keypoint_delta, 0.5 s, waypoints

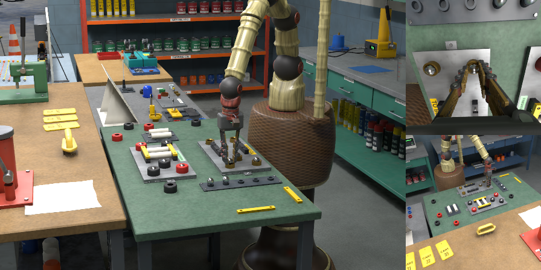R 104 783 2140, 0 100 1, -97 0 -26, 24. Base. Camera 832, 0 31 95, 100 0 0

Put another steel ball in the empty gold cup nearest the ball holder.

R501502500511499502489499497 B500500500
